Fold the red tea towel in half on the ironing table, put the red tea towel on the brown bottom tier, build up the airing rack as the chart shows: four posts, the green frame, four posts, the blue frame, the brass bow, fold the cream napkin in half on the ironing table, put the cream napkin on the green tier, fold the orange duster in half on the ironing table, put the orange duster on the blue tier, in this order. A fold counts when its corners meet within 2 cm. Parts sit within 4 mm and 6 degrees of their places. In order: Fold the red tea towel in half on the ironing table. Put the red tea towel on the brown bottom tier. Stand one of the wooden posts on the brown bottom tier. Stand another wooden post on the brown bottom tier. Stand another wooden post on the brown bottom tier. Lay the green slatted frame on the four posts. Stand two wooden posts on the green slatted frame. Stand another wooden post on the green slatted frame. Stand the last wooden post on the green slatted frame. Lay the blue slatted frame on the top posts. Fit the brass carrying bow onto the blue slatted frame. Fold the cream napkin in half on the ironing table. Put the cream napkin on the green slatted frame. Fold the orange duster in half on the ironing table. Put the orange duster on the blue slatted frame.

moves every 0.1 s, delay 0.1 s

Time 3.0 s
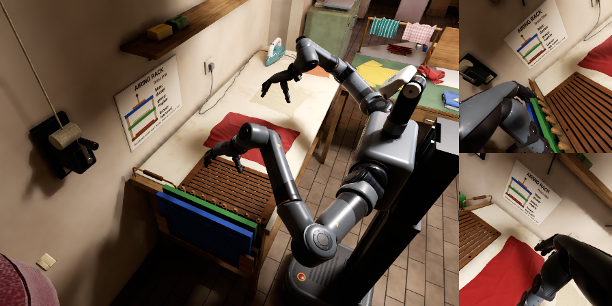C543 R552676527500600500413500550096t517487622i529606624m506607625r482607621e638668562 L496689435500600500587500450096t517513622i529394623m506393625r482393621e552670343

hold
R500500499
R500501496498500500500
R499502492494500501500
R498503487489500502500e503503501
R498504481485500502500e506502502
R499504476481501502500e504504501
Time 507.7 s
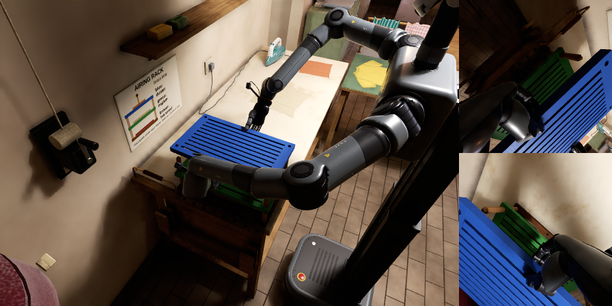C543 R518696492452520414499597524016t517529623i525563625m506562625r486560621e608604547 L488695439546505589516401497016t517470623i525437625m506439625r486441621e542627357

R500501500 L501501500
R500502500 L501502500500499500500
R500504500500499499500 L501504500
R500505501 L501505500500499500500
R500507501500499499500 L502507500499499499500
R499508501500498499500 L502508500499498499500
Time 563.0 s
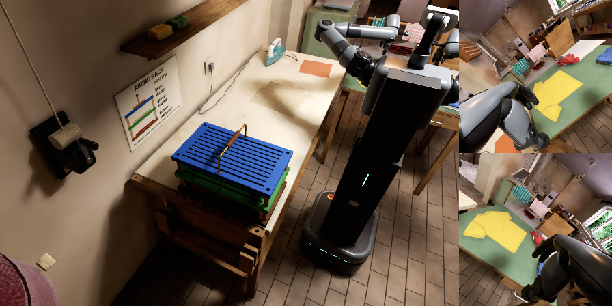C543 R790687628505600508550491586059t517509624i527584625m506585624r484585621e809620520 L732682662505600508450509414060t516491623i527415625m506415624r484415621e625644632

R498499500 B500500531
L498499500 B500500538
B500500544
R499500501 L499500501 B500500549
B500500555
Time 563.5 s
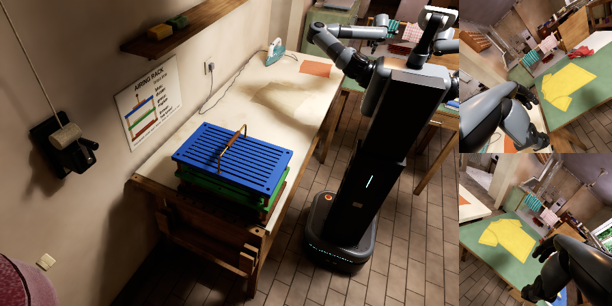C543 R776687640504600508539491592059t517509624i527584625m506585624r484585621e808620536 L714682666504600508461509408060t516491623i527415625m506415624r484415621e611644623

L499500499 B500500560
B500500565
B500500570
R499500500 L499500500 B500500574
B500500577
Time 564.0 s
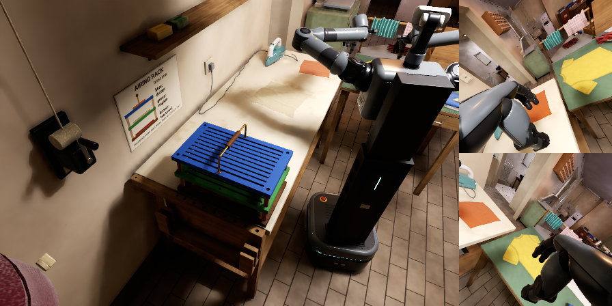C543 R745687657502600509517491598059t517509624i527584625m506585624r484585621e800620563 L678682668502600509483509402060t516491623i527415625m506415624r484415621e589644603

B500500580
B500500582
B500500583
B500500584
B500500584
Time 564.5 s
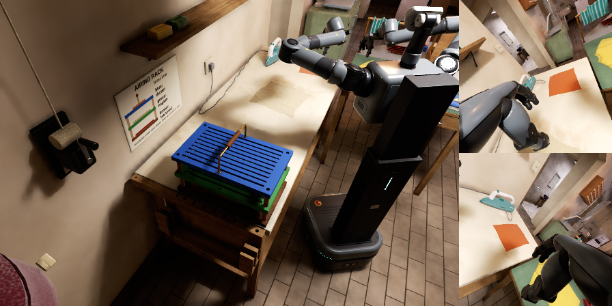C543 R701687668499600509486491599059t517509624i527584625m506585624r484585621e782620595 L634682658499600509514509401060t516491623i527415625m506415624r484415621e569644569

B500500583
B500500581
B500500580
B500500578
B500500574
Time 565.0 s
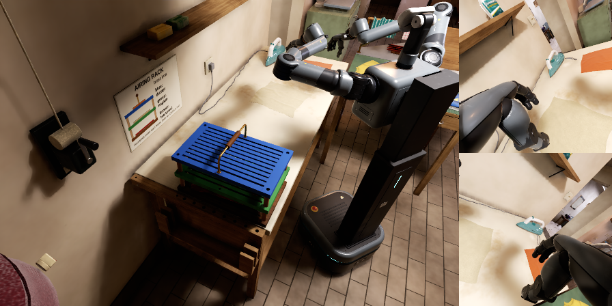C543 R654687665496600508457491590059t517509624i527584625m506585624r484585621e754620620 L594682635497600508544509410060t516491623i527415625m506415624r484415621e559644529

B500500570
B500500566
B500500561
B500500555
R501500500 B500500549
